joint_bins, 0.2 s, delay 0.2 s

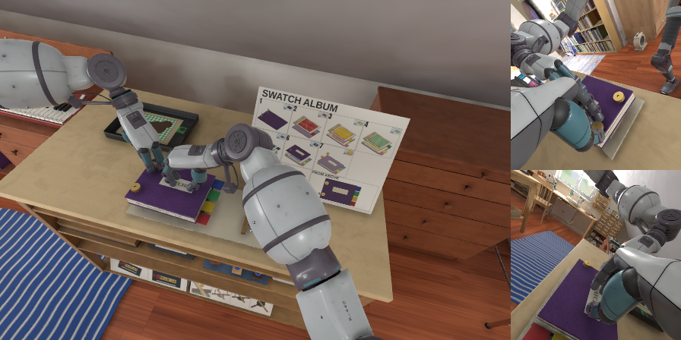R joints 88 37 -59 95 107 -66 -54, 695 2 99, -4 28 -96, -13 95 28, 26, tips 22 35 153, 30 81 154, 6 81 154. L joints 115 43 -93 89 122 -70 -75, 722 128 94, 1 0 -100, 36 93 0, 14, tips 23 -40 153, 34 -75 154, 8 -75 154. Torso joints 405. Base. Camera 369 -301 672, 61 19 -77, 37 -92 7

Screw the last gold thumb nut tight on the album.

128 128 128 128 128 128 128 68 128 128 128 128 128 128 128 128 128 129 114 125 116 122 96 81 0 128 134 130 129 125 129 127 126 129 129 128 128 128
